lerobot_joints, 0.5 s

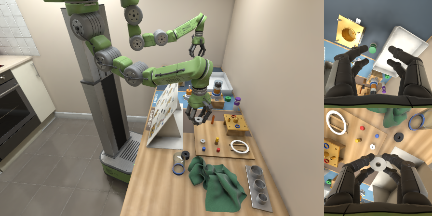R joints 5 31 32 49 132 138 -100, 649 -226 182, 7 7 -100, -71 -70 -10, 16, tips 19 -15 147, 18 17 147, -18 19 147, -18 -17 146. L joints 37 1 82 32 115 154 -59, 457 478 233, 0 0 -100, 73 68 0, 45, tips 18 31 146, 18 -30 146, -18 -31 147, -18 32 146. Torso joints 778. Base. Camera 741 -836 683, -34 74 -59, 92 40 -2
{"right_j1.pos": 4.8, "right_j2.pos": 31.1, "right_j3.pos": 31.7, "right_j4.pos": 49.0, "right_j5.pos": 131.9, "right_j6.pos": 137.8, "right_j7.pos": -100.0, "right_grip.pos": 13, "right_thumb_x.pos": 18.9, "right_thumb_y.pos": -14.7, "right_thumb_z.pos": 146.7, "right_index_x.pos": 18.4, "right_index_y.pos": 17.1, "right_index_z.pos": 146.6, "right_middle_x.pos": -18.4, "right_middle_y.pos": 19.3, "right_middle_z.pos": 146.5, "right_ring_x.pos": -18.4, "right_ring_y.pos": -16.9, "right_ring_z.pos": 146.1, "left_j1.pos": 36.9, "left_j2.pos": 1.3, "left_j3.pos": 81.7, "left_j4.pos": 31.9, "left_j5.pos": 115.4, "left_j6.pos": 153.5, "left_j7.pos": -58.8, "left_grip.pos": 36, "left_thumb_x.pos": 18.5, "left_thumb_y.pos": 30.9, "left_thumb_z.pos": 146.3, "left_index_x.pos": 18.4, "left_index_y.pos": -30.5, "left_index_z.pos": 146.4, "left_middle_x.pos": -18.4, "left_middle_y.pos": -30.9, "left_middle_z.pos": 146.6, "left_ring_x.pos": -18.4, "left_ring_y.pos": 31.6, "left_ring_z.pos": 146.2, "t1.pos": 777.5, "forward.pos": 0.0, "left.pos": 0.0, "turn_left.pos": 0.0}

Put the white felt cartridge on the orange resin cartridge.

{"right_j1.pos": -9.1, "right_j2.pos": 24.8, "right_j3.pos": 32.5, "right_j4.pos": 57.3, "right_j5.pos": 128.0, "right_j6.pos": 140.1, "right_j7.pos": -77.9, "right_grip.pos": 1, "right_thumb_x.pos": 17.9, "right_thumb_y.pos": -7.3, "right_thumb_z.pos": 144.0, "right_index_x.pos": 19.4, "right_index_y.pos": 6.1, "right_index_z.pos": 142.6, "right_middle_x.pos": -17.4, "right_middle_y.pos": 7.3, "right_middle_z.pos": 142.6, "right_ring_x.pos": -18.4, "right_ring_y.pos": -5.7, "right_ring_z.pos": 142.4, "left_j1.pos": 36.9, "left_j2.pos": 1.4, "left_j3.pos": 81.7, "left_j4.pos": 31.8, "left_j5.pos": 115.4, "left_j6.pos": 153.5, "left_j7.pos": -58.8, "left_grip.pos": 36, "left_thumb_x.pos": 18.3, "left_thumb_y.pos": 31.1, "left_thumb_z.pos": 146.3, "left_index_x.pos": 18.4, "left_index_y.pos": -31.1, "left_index_z.pos": 146.3, "left_middle_x.pos": -18.4, "left_middle_y.pos": -31.2, "left_middle_z.pos": 146.5, "left_ring_x.pos": -18.4, "left_ring_y.pos": 31.3, "left_ring_z.pos": 146.2, "t1.pos": 777.6, "forward.pos": 0.0, "left.pos": 0.0, "turn_left.pos": 0.0}
